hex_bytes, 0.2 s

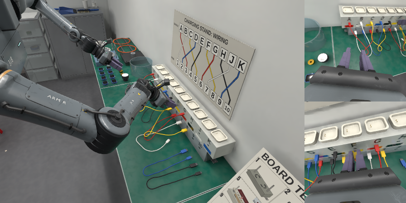R 104 589 733, 72 64 27, 35 0 -94, 12. L -191 527 1011, 77 64 1, 1 0 -100, 30. Base. Camera 713, 0 61 79, 100 -1 0

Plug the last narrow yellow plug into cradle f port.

81B7FE8238167F081DFFF800800800800800800AE3800800800
